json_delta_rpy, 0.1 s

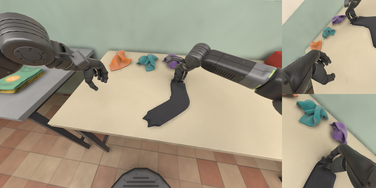R 658 -220 17, -7 1 -100, 99 -13 -7, 1, tips 16 37 125, 21 53 126, 9 53 127, -13 48 122, -27 49 110. L 497 171 133, 0 1 -100, -92 39 0, 37, tips 15 -21 124, 21 -72 125, 4 -73 125, -13 -73 121, -28 -75 109. Base. Head 0 34. Camera 204 0 400, 66 0 -75, 0 -100 0

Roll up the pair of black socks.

{"right": {"position": {"x": -0.3, "y": 0.2, "z": 2.5}, "rotation": {"roll": -0.2, "pitch": -1.6, "yaw": 0.0}, "grip": 0.00}}
